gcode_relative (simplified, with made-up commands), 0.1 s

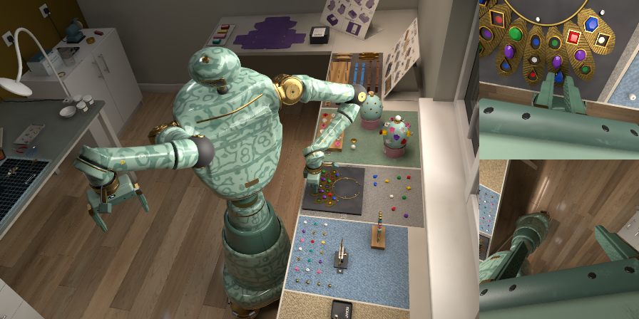R 362 -448 585, 0 0 -100, 0 -100 0, 110. L 152 279 44, 0 0 -100, 75 -67 0, 17. Base. Camera 1184 -343 1397, -70 21 -68, 43 89 -16

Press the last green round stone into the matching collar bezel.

T2 G91 G1 X3.2 Y10.0 Z3.3 A0.0 B0.0 C0.0 S27.6
